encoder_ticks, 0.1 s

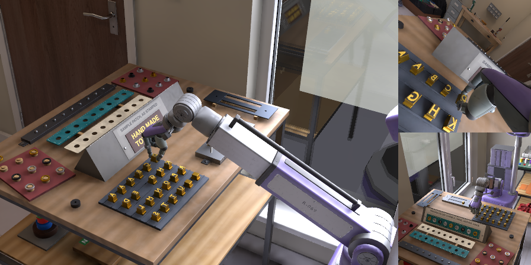R joints -9 118 158 -6 -81 8, 718 108 38, 0 0 -100, 100 0 0, 0, tips 15 34 122, 16 62 122, 6 33 80, -8 30 73, -17 31 64. Torso joints 289. Base. Camera -86 1203 1021, 42 -72 -55, -86 -51 1
1942,3391,158,1984,1121,2145,0,15,34,122,16,62,122,6,33,80,-8,30,73,-17,31,64,289,0,0,2048

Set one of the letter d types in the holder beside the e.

1949,3413,164,1988,1100,2136,0,16,47,117,18,50,119,7,32,76,-8,29,69,-16,31,60,289,0,0,2048
